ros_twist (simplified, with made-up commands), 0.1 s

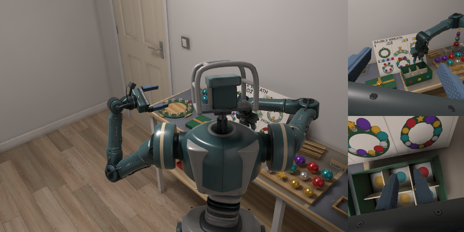R 513 -175 959, 32 -28 -91, -67 -74 0, 26. L 323 264 1254, 51 -86 -7, -83 -46 -32, 110. Base. Camera -902 45 1915, 84 11 -53, 10 -99 -6

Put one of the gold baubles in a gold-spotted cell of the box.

right_twist: {linear: {x: 0.190, y: -0.091, z: 0.111}, angular: {x: -0.35, y: -0.39, z: 0.05}}
right_gripper: {position: 0.026}
left_twist: {linear: {x: 0.000, y: 0.000, z: 0.000}, angular: {x: 0.00, y: 0.00, z: 0.00}}
left_gripper: {position: 0.110}
cmd_vel: {linear: {x: 0.000, y: 0.000}, angular: {z: 0.00}}
